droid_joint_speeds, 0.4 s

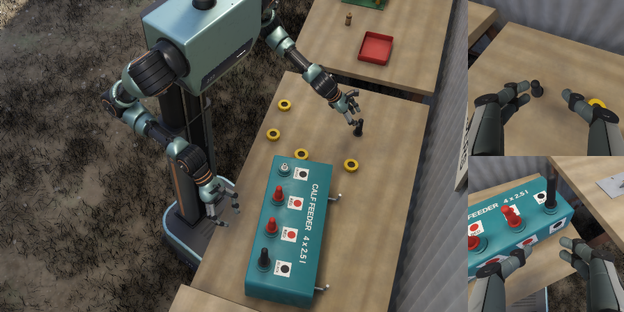R joints -45 0 132 -1 -47 91, 329 -239 231, 64 -1 -77, -1 -100 0, 42, tips 0 -31 146, 12 29 147, -12 29 147. L joints -27 24 101 -13 -48 152, 375 452 131, 50 39 -77, 62 -78 1, 50, tips 0 34 146, 12 -33 147, -12 -33 147. Torso joints 917. Base. Camera 901 -812 1685, -40 43 -81, 75 66 -3

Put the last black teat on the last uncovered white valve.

[0.00, 0.00, 0.00, 0.00, 0.00, 0.00, 0.66, 0.000, 0.000, 0.000, 0.000, 0.000, 0.000, 0.000, 0.000, 0.000, 0.04, 0.04, -0.14, -0.04, 0.03, 0.17, 0.60, 0.000, 0.000, 0.000, 0.000, 0.000, 0.000, 0.000, 0.000, 0.000, 0.000, 0.000, 0.000, 0.000]
